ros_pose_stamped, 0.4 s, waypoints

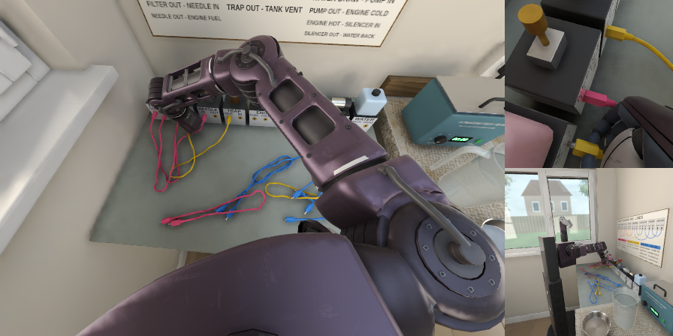R 609 42 29, 65 31 -69, -39 -65 -65, 1, tips 12 30 89, 15 49 91, 5 38 53, -8 36 47, -18 35 43. Base. Head -19 62. Camera 111 -21 517, 44 -16 -88, -33 -94 0
pose: {position: {x: 0.6085, y: 0.0421, z: 0.0285}, orientation: {x: -0.866, y: 0.312, z: -0.276, w: 0.277}}
gripper: {position: 0.0008}
thumb: {thumb_x: 0.0122, thumb_y: 0.0303, thumb_z: 0.0894}
index: {index_x: 0.0152, index_y: 0.0490, index_z: 0.0912}
middle: {middle_x: 0.0054, middle_y: 0.0384, middle_z: 0.0525}
ring: {ring_x: -0.0082, ring_y: 0.0361, ring_z: 0.0467}
little: {little_x: -0.0182, little_y: 0.0349, little_z: 0.0429}
base: {forward: 0.0000, left: 0.0000, turn_left: 0.000}
head: {pan: -0.339, tilt: 1.084}

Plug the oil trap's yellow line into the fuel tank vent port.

pose: {position: {x: 0.6144, y: 0.0387, z: 0.0314}, orientation: {x: -0.864, y: 0.319, z: -0.275, w: 0.275}}
gripper: {position: 0.0000}
thumb: {thumb_x: 0.0182, thumb_y: 0.0516, thumb_z: 0.0755}
index: {index_x: 0.0203, index_y: 0.0287, index_z: 0.0770}
middle: {middle_x: 0.0055, middle_y: 0.0383, middle_z: 0.0526}
ring: {ring_x: -0.0083, ring_y: 0.0358, ring_z: 0.0469}
little: {little_x: -0.0182, little_y: 0.0350, little_z: 0.0428}
base: {forward: 0.0002, left: -0.0001, turn_left: 0.000}
head: {pan: -0.337, tilt: 1.083}
